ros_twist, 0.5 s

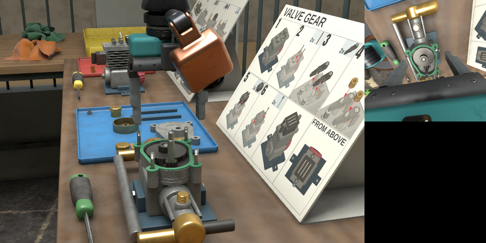R 509 61 139, 0 -1 -100, 100 2 0, 88. Camera 395 -604 373, 19 92 -35, 98 -20 0

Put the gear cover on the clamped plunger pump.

twist: {linear: {x: 0.059, y: 0.223, z: -0.058}, angular: {x: 0.01, y: 0.00, z: 0.02}}
gripper: {position: 0.048}
